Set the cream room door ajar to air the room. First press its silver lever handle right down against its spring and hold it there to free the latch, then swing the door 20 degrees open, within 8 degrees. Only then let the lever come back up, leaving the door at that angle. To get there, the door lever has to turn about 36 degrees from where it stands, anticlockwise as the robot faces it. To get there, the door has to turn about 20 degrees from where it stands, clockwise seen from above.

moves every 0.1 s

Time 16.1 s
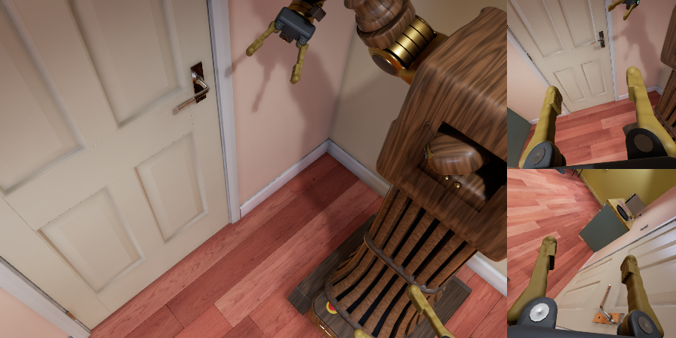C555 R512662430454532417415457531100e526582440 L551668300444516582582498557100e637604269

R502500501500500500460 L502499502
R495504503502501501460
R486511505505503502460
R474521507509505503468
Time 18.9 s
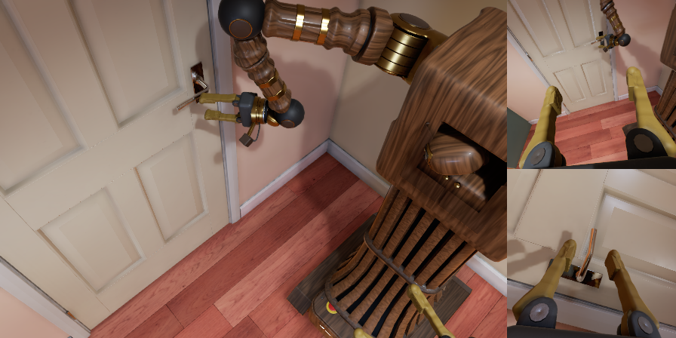C555 R470703440403510521489401497047e500626433 L551668300444516582582498557100e637604270

hold
hold
hold
hold
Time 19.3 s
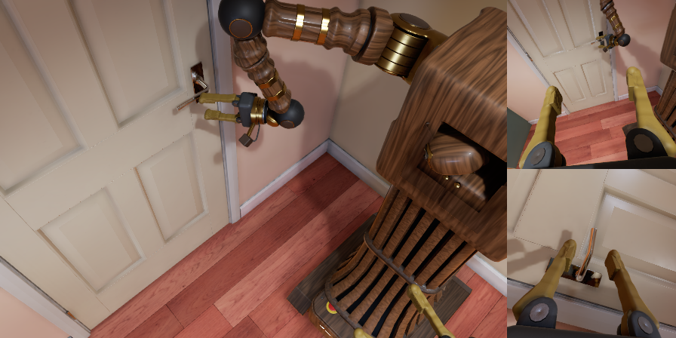C555 R470702440403510522489401497047e500626433 L551668300444516582582498557100e637604270

hold
R502499502
hold
hold
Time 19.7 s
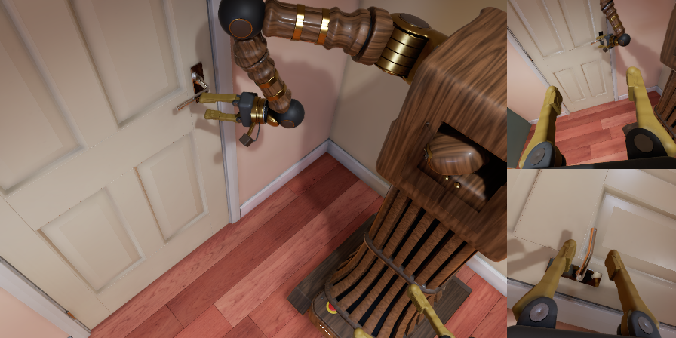C555 R470702440403510522489401497047e500626433 L551668300444516582582498557100e637604270

R501499502
hold
hold
R488501505
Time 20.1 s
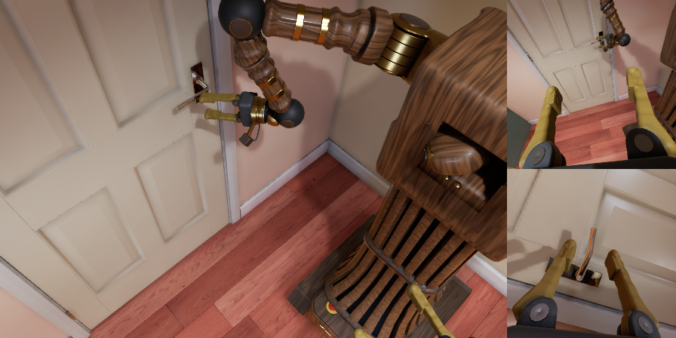C555 R470702440403510522489401497047e500626433 L551668300444516582582498557100e637604270

R474502508
R464503511501500500500e501494493
R462503511501500500486
R468502509
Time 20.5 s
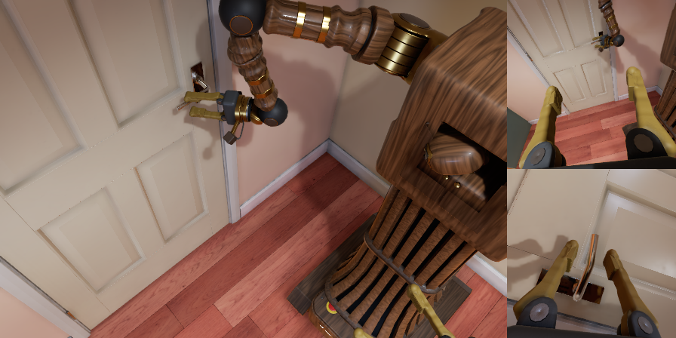C555 R459704443403510522489401496035e501624433 L551668300444516582582498557100e637604270

R476501507
R486500505
hold
hold
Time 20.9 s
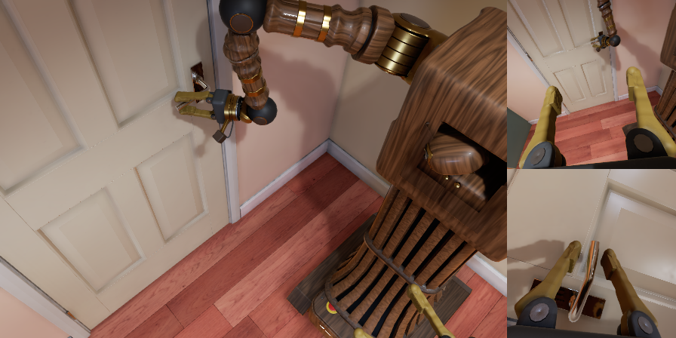C555 R454704444403510522489401496033e501623433 L551668300444516582582498557100e637604270

R500499501500500500467
R501499501
hold
hold
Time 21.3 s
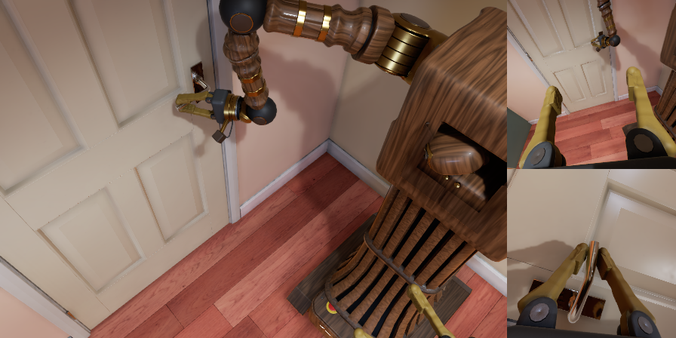C555 R454704444403510522489401496012e501623433 L551668300444516582582498557100e637604270

hold
hold
hold
hold
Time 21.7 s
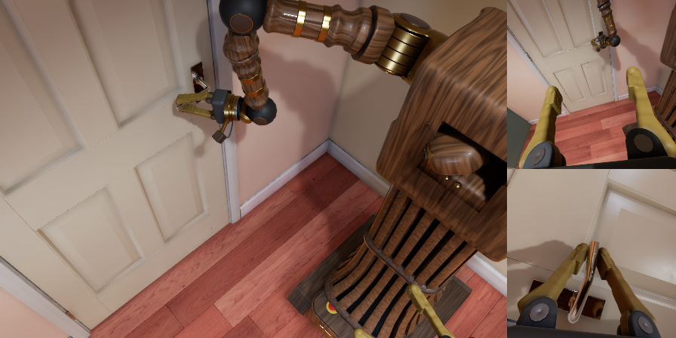C555 R454704444403509522489401496012e501623433 L551668300444516582582498557100e637604270

R502504502503500496500
R502508502507500492500
R503514503511500487500
R504517503513500484500
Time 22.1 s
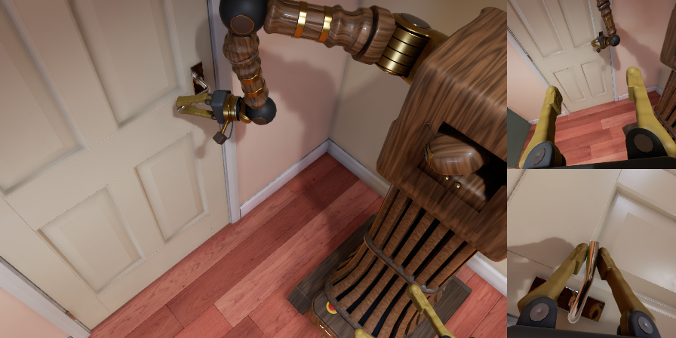C555 R454706444404516523481402488012e501623432 L551668300444516582582498557100e637604270

R505520504515500482500
R506521505515500481500
R507521507516500481500
R508521508515500481500
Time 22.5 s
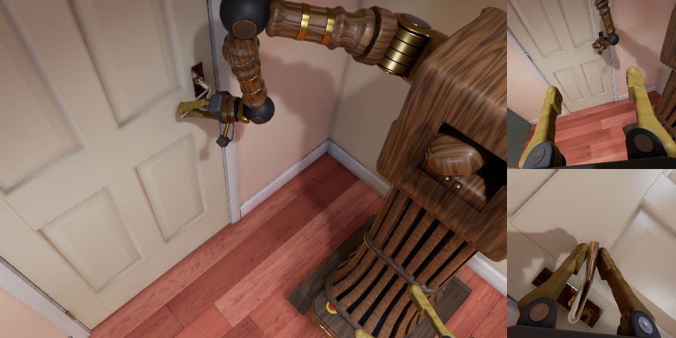C555 R455712445409530527462412472012e501620426 L551668300444516582582498557100e637604270

R509520509515500481500
R510520510515501482500
R510518510513501484500
R510515509511501487500
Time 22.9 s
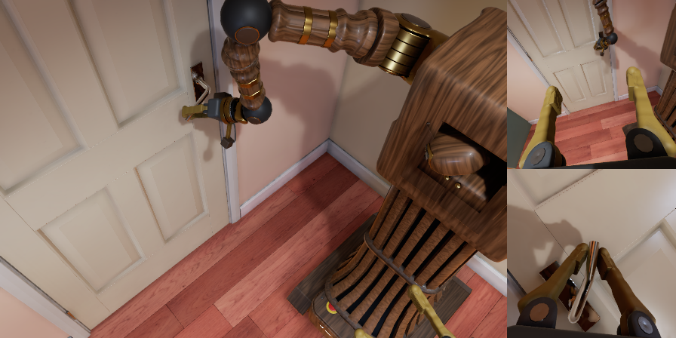C555 R457717447415542533447426458012e502619421 L551668300444516582582498557100e637604270

hold
R506508506503501495500
hold
hold
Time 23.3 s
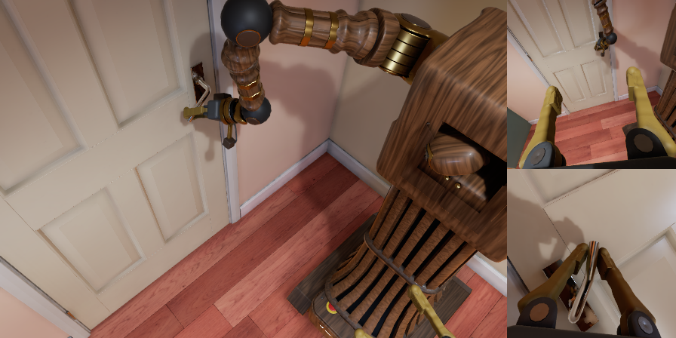C555 R458718447418545535444430455012e502619419 L551668300444516582582498557100e637604270

R503505505500500499500
hold
hold
hold
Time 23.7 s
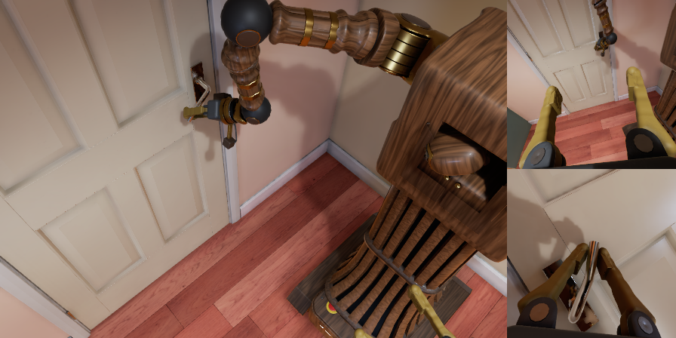C555 R458718447417544535444430455012e502619419 L551668300444516582582498557100e637604270

R509505498500502499500
R514505490500504499500e501506478
R522505479500507499500
R528505469500509499500
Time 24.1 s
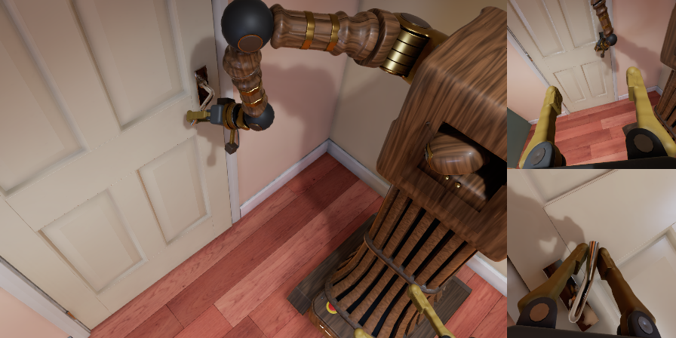C555 R461718443419544539442430458012e503619415 L551668300444516582582498557100e637604269

R532505460500510498500
R534505454499511498500
R534505450499511498500
R533505447499511498500
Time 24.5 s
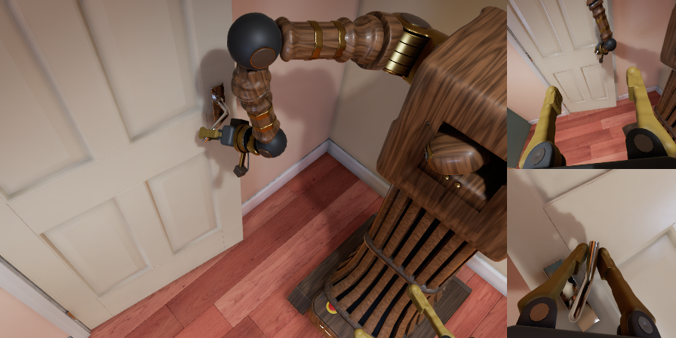C555 R471718427425544549437430466012e506618403 L551668300444516582582498557100e637604269

R530505448499511498500
R527505451500510499500
R523505456500509499500
R519505462500507499500
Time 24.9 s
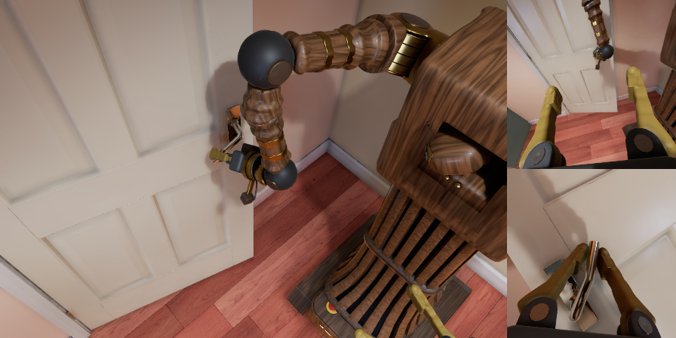C555 R479718411432544558433430474012e510618392 L551668300444516582582498557100e637604269

R515505471499505498500
R511505479499504499500
R506503488498502502500
R501500494497501506500
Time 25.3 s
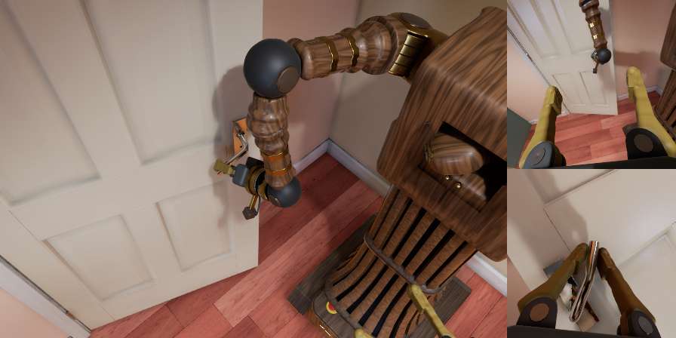C555 R481718403434544561433430478012e513619387 L551668300444516582582498557100e637604269

R496495497494500513500
R493491498493500518500
R492487498492500521500
R492485498491500522500
